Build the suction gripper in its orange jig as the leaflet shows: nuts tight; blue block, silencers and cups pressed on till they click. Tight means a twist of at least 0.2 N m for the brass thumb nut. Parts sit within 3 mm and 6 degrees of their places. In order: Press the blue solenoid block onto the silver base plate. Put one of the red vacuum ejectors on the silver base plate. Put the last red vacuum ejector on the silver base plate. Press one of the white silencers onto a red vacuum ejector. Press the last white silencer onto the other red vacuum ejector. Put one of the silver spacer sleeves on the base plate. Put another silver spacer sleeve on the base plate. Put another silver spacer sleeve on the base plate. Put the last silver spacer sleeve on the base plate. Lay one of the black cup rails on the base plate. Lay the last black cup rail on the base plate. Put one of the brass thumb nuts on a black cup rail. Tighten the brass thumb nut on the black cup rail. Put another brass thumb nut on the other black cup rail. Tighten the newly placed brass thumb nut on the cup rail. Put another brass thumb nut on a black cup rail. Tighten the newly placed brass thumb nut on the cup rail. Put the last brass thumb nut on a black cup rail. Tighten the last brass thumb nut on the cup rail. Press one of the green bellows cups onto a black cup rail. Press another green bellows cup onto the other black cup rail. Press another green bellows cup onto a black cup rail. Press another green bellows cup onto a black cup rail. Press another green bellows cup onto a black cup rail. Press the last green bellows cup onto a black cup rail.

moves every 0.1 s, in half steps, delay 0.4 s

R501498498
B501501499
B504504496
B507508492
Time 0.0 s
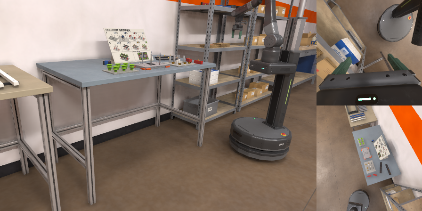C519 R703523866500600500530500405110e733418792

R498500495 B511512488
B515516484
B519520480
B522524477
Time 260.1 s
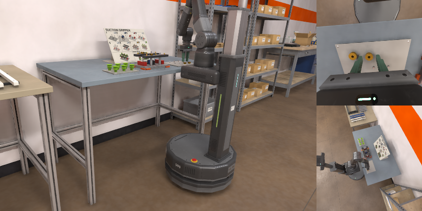C519 R560570733500600500429500430040e559424704

hold
R500500500500500500460
hold
hold
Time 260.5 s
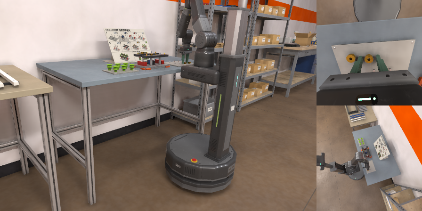C519 R560573733500600500429500430040e557426708

hold
hold
hold
hold
hold
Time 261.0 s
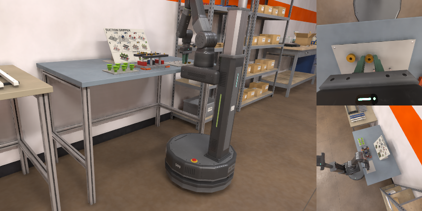C519 R559573734500600500429500430024e557426708

R501486498
R499474497500498500500
R492464494500490500500
R482460491500480500500
R467460486500466500500
R453462481500452500500
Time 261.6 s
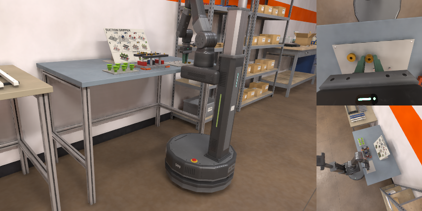C519 R559572734500600500429500429024e558425707

R440464477500440500500
R433466473500430500500
R429470472499426502500
R428470473499426502500
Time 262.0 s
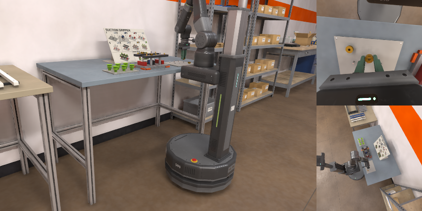C519 R554563731500600500444500417024e561420696

R428472473499426502500
R427472471500426500500
R429474472500426500500
R428474473499426502500
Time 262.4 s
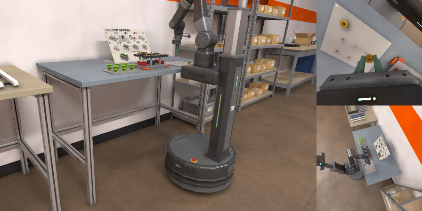C519 R539556726500600500494500400024e562418686

R428476473497426501500
R429478472498426499500
R429482472500426500500
R431486472499428502500
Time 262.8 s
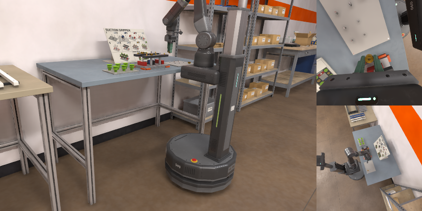C519 R524550720500600501548500412024e560417680

R435490474499432502500
R440492477499436502500
R446492478500442500500
R455492482500452500500
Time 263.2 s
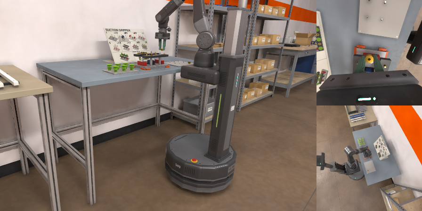C519 R508546714501600500588499452024e557417677

R464496487499462502500
R474498489499472502500
R484498492500482500500
R491498496500488500500
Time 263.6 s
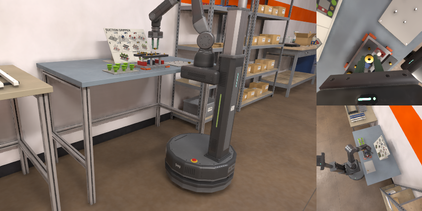C519 R495544709501600500600499496024e551419675

R495498497500492500500
R498500499
R500504500
R502508501
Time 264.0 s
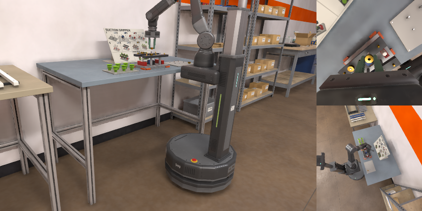C519 R490544707500600500599499515024e547420675

R503506499
R503504499
hold
hold
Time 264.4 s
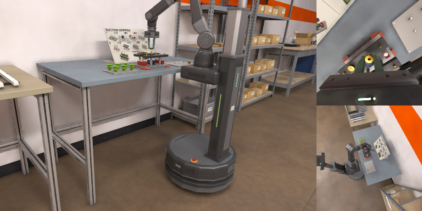C519 R489545707501600500598499518024e546421675

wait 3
R504498500
hold
hold
R502500501
hold
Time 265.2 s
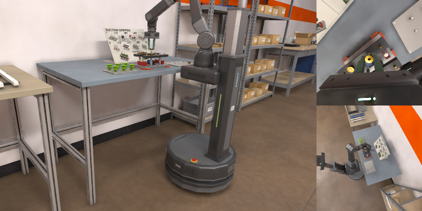C519 R489546707501600500598499518024e545421675

hold
R500502500
R500506500
R502510501
R503510499
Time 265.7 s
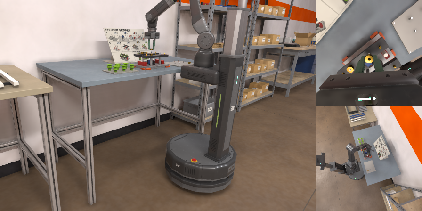C519 R489546707501600500598499518024e546421675

R503510499
R503510499
R502510501
R500508500
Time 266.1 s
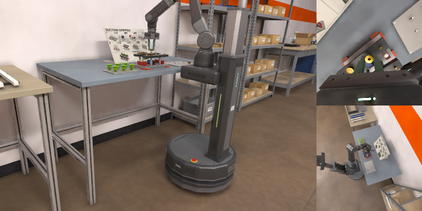C519 R489547707501600500598499518024e544421675

hold
hold
R502502501499548502500
R502502501499598502500
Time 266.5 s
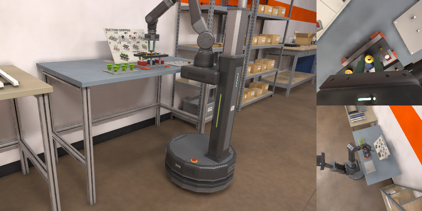C519 R489550707501600500598499518024e543422676

R500500500500618500500
R500500500500620500500
R500500500500618500500
R500500500500618500500
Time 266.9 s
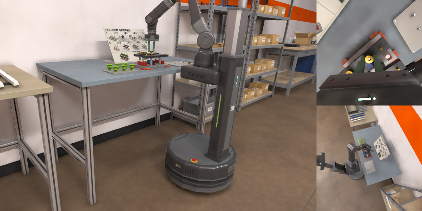C519 R489550707500600500600500504023e542422676

R500500500500618500500
R502500501500620500500
R502500501500620500500
R502500501500618500500
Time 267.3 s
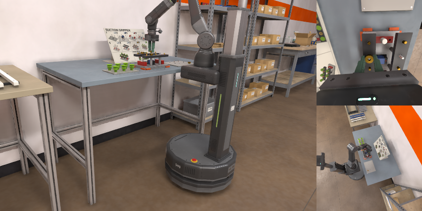C519 R489550707500600500566500425023e542422676

R502500501500618500500
R502500501500618500500
R502500501500620500500
R502500501500620500500
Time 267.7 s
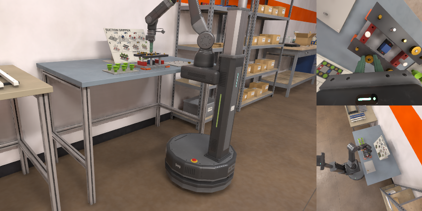C519 R489550707500600500483500402023e542422676

R502500501500618500500
R502500501500618500500
R502500501500618500500
R502500501500618500500
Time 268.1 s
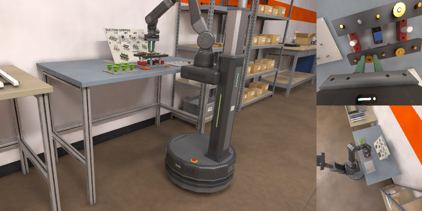C519 R489550707500600500412500452023e542422676

R502500501500620500500
R503500499500620500500
R503500499500618500500
R503500499500610500500
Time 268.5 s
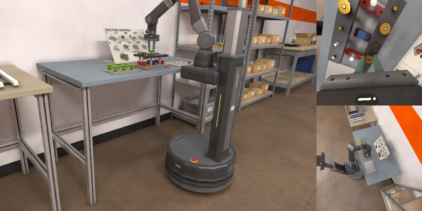C519 R489550707500600500407500538023e542422676

R503500499500570500500
hold
R502500501500504500500
hold
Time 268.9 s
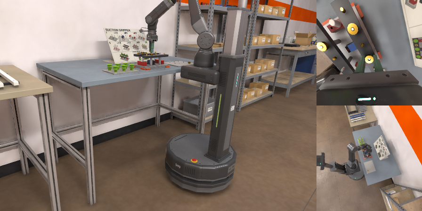C519 R489550707500600500471500596023e542422676

R502500501500500500510
hold
hold
hold
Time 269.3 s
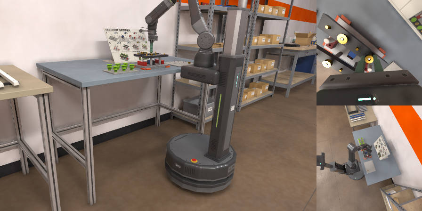C519 R489550707500600500502500600023e542422676

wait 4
R503500499500492500500
R503500499500450500500
R503500499500406500500
R502498501500386500500
R502498501500382500500
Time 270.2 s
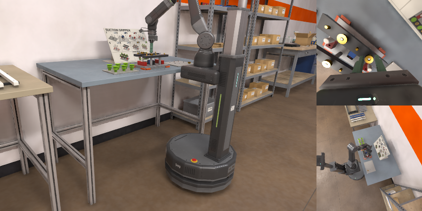C519 R489551707500600500502500600033e542423676

R503498499500380500500
R501498498500380500500
R500498500500382500500
R502500501500382500500
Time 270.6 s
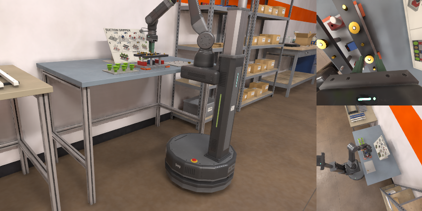C519 R489551707500600500447500585033e542423676

R503500499500382500500
R503498499500382500500
R502498501500380500500
R502498501500380500500
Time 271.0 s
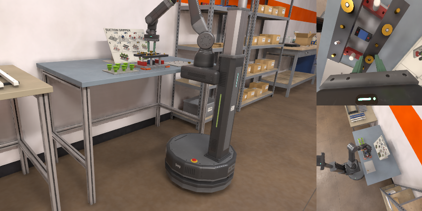C519 R489551707500600500401500511033e542423676

R503498499500382500500
R503498499500382500500
R502500501500382500500
R500500500500382500500
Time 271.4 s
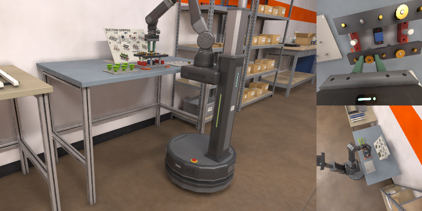C519 R489551707500600500429500429033e542422676

R500498500500380500500
R503498499500380500500
R503498499500382500500
R503498499502382501500
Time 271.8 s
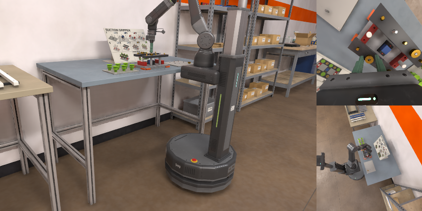C519 R489551707500600500510500401033e542422676

R500498500502380501500
R502498501500380500500
R502500501500382500500
R503500499500382500500
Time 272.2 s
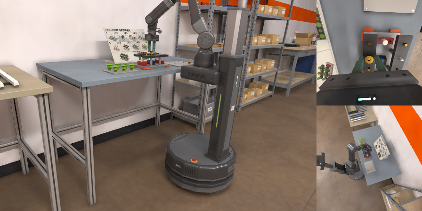C519 R489550707500600500584500446033e542422676

R503498499500382500500
R502498501500390500500
R500498500500430500500
hold
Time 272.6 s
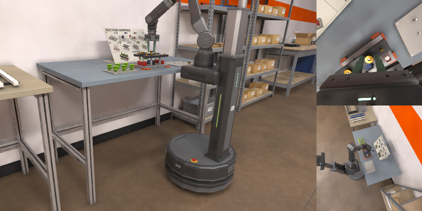C519 R489550707500600500595500532033e542422676

hold
hold
R503500499499500502467
hold
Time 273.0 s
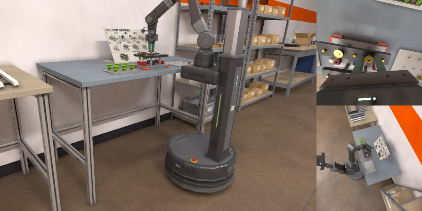C519 R489550707500600500548500588033e542422676

R502498501500500500500
R502498501
hold
hold
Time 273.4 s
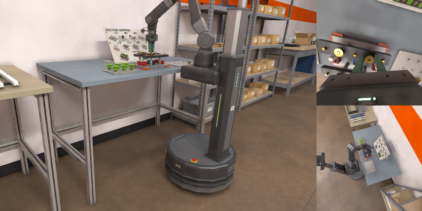C519 R489550707500600500547500588033e542422676

R503500499500526500500
R503500499500574500500
R503500499500608500500
R503500499500618500500
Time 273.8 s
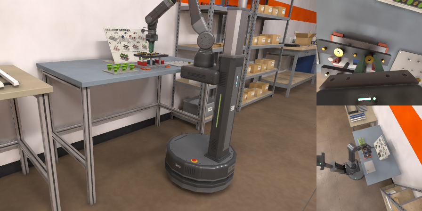C519 R489550707500600500547500588025e542422676

R503500499500618500500
R503500499500618500500
R503500499500620500500
R503500499500620500500
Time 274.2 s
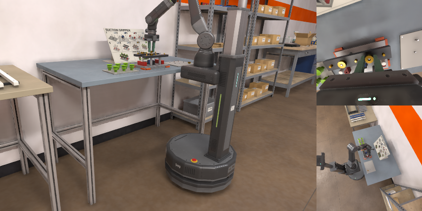C519 R489550707500600500588500548025e542422676

R502500501500620500500
R502500501500618500500
R502500501500618500500
R502500501500620500500
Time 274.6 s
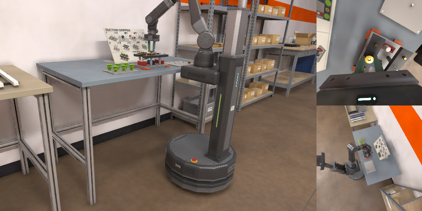C519 R489550707500600500592500461025e542422676

R500500500500620500500
R500500500500618500500
R502500501499618502500
R502500501499620502500
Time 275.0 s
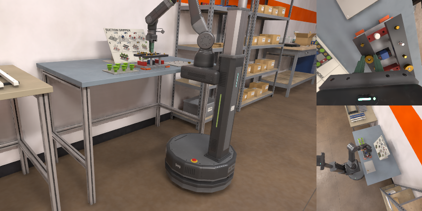C519 R489550707500600500527500404025e542422676

R502500501500620500500
R502500501500618500500
R502500501500618500500
R502500501500620500500
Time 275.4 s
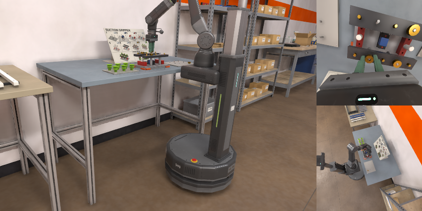C519 R489550707500600500442500419025e542422676

R502500501500620500500
R502500501500620500500
R502500501500618500500
R502500501500618500500
